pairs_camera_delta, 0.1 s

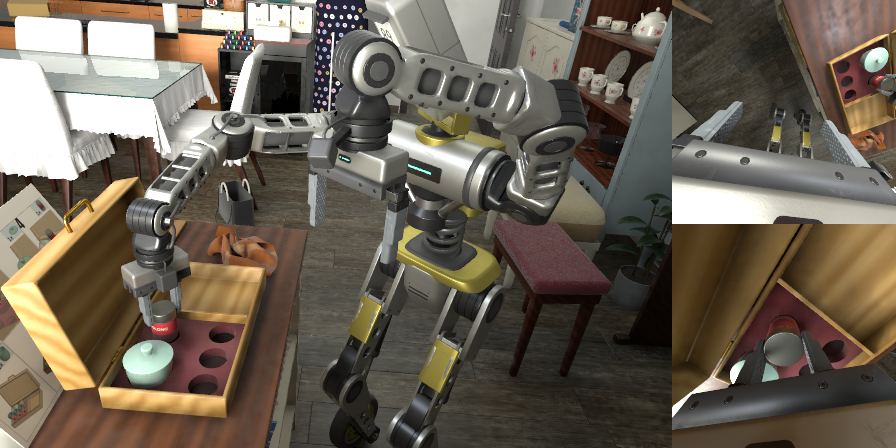R -336 171 969, -6 87 48, 69 -31 65, 48. L 20 11 633, -6 87 48, -73 -37 57, 110. Base. Camera 726, 6 -87 -48

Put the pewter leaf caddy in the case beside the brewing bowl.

R: position x=-1 y=+10 z=+5 rotation rx=-0.1 ry=+0.0 rz=+0.0 grip=-4 | L: position x=+0 y=+0 z=+0
